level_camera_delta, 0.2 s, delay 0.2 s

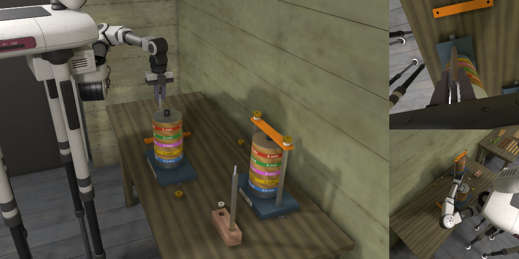R -148 621 1393, -1 100 0, 94 1 35, 16. Base. Camera 1673, 0 49 87, 100 0 0

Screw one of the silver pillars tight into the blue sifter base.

R500515500500500500484 B500500500
